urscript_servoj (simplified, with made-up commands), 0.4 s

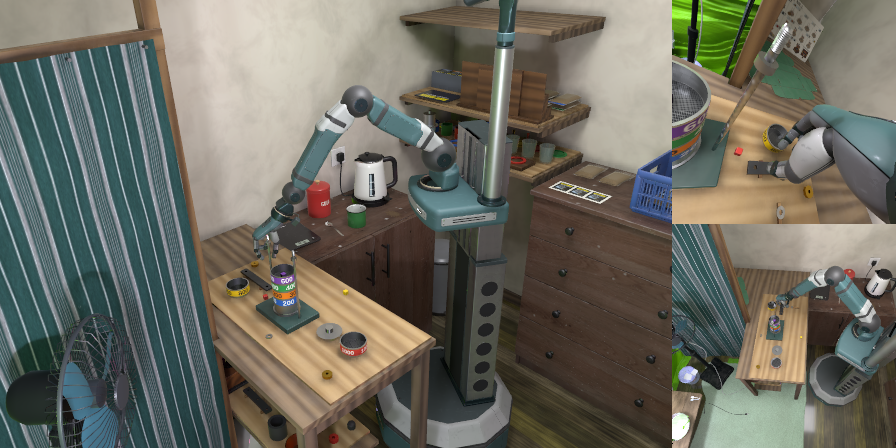R joints -2 46 101 -3 3, 660 38 155, -3 3 -100, 100 0 -3, 12, tips 15 28 125, 15 66 125, 6 43 74. Torso joints 792. Base. Camera 659 1692 1116, -13 -88 -46, -98 17 -5
servoj([-0.0357, 0.8041, 1.7677, -0.0483, 0.0465])
rq_move(223)
set_thumb([0.015, 0.028, 0.125])
set_index([0.015, 0.066, 0.125])
set_middle([0.006, 0.043, 0.074])
set_torso([0.792])
set_base([0.000, 0.000, 0.0000])

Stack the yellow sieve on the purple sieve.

servoj([0.0051, 1.0438, 1.4111, 0.0401, 0.0821])
rq_move(224)
set_middle([0.006, 0.044, 0.074])
set_base([0.000, 0.000, -0.0002])
